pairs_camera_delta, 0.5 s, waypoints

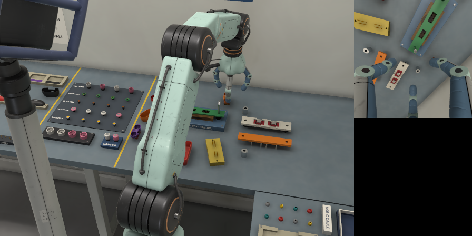R 182 -96 1428, 3 75 66, 22 -65 72, 79, tips 0 -48 147, 41 24 146, -41 24 146. Base. Camera 1002, -2 -76 -65

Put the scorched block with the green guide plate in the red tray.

position x=-98 y=+5 z=+34 rotation rx=-1.3 ry=-0.7 rz=+0.5 grip=+1 thumb thumb_x=+0 thumb_y=+0 thumb_z=+0 index index_x=+0 index_y=+0 index_z=+0 middle middle_x=+0 middle_y=+0 middle_z=+0
